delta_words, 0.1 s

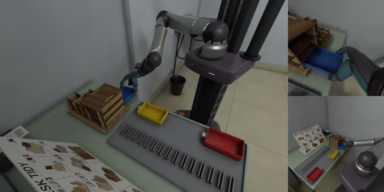R -116 517 641, -23 90 -37, -85 0 53, 76, tips 16 3 125, 24 95 126, 6 95 126, -10 43 56, -22 42 51. Base. Camera 558, -3 66 75, 100 5 0

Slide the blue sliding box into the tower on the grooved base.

R left 14 near 22 close 15t501527498i500486501m499486500r500500500l501499501 B500500500
